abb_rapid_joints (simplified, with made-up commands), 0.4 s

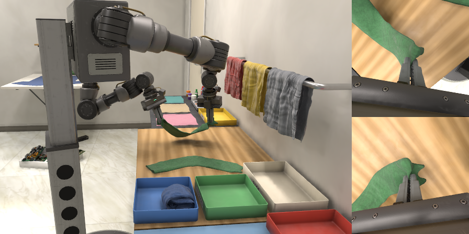R joints 76 1 -96 67 -70 -15 109, 570 0 124, 14 10 -99, 71 -71 3, 3. L joints -10 -2 -26 132 -14 -103 -42, 340 77 125, 31 -19 -93, -94 -22 -27, 4. Torso joints 844. Base. Camera -136 -1211 537, 38 88 -28, 92 -39 1
T_ROB_R: MoveAbsJ [76.0,1.1,-96.0,67.5,-70.2,-15.2,109.0], v10, fine, tool0;
T_ROB_R: g_MoveTo 3.1;
T_ROB_L: MoveAbsJ [-10.4,-1.6,-25.6,132.4,-14.2,-102.6,-41.6], v10, fine, tool0;
T_ROB_L: g_MoveTo 3.8;
Set_torso [844.5];
Set_base [0.0,0.0,0.0];

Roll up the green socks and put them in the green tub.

T_ROB_R: MoveAbsJ [76.0,1.2,-95.9,67.9,-70.3,-15.4,109.3], v10, fine, tool0;
T_ROB_R: g_MoveTo 3.3;
T_ROB_L: MoveAbsJ [-10.5,-1.2,-25.9,132.7,-14.7,-101.9,-40.5], v10, fine, tool0;
T_ROB_L: g_MoveTo 1.9;
